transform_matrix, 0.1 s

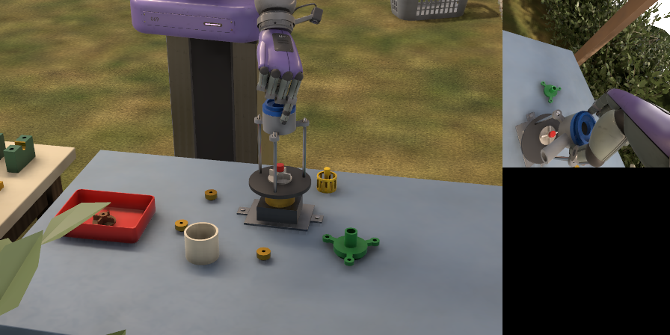R 563 404 1022, 9 -17 -98, 83 56 -2, 29, tips 15 11 123, 15 78 123, 7 32 71, -8 28 65, -17 31 57. Base. Camera 1735 777 1561, -83 -30 -47, -33 94 -2
matrix: -0.556 0.826 0.092 0.563 0.808 0.563 -0.174 0.404 -0.196 -0.022 -0.980 1.022; gripper: 0.029; thumb: 0.015 0.011 0.123; index: 0.015 0.078 0.123; middle: 0.007 0.032 0.071; ring: -0.008 0.028 0.065; little: -0.017 0.031 0.057
base: 0.000 0.000 0.000

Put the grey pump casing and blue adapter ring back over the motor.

matrix: -0.556 0.826 0.093 0.563 0.808 0.563 -0.174 0.405 -0.196 -0.022 -0.980 1.018; gripper: 0.014; thumb: 0.017 0.035 0.118; index: 0.018 0.053 0.119; ring: -0.008 0.029 0.064; little: -0.016 0.031 0.058
